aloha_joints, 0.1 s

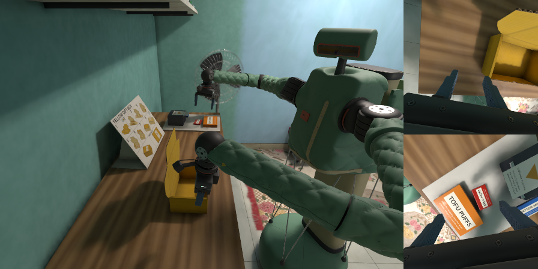R joints 120 108 -110 123 87 -94 -35, 475 -658 150, 14 3 -99, 78 -61 9, 110. L joints 83 54 -76 108 91 -85 34, 771 236 171, 10 -22 -97, -34 -92 17, 50. Torso joints 585. Base. Camera 939 815 689, -26 -86 -44, -96 29 0
[1.450, 0.936, -1.333, 1.877, 1.591, -1.485, 0.590, 0.46, 2.089, 1.882, -1.915, 2.154, 1.513, -1.637, -0.619, 1.00, 0.585, 0.000, 0.000, 0.000]

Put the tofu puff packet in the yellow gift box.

[1.451, 0.936, -1.333, 1.876, 1.591, -1.486, 0.590, 0.46, 2.058, 1.924, -1.893, 2.188, 1.513, -1.702, -0.767, 1.00, 0.585, 0.000, 0.000, 0.000]
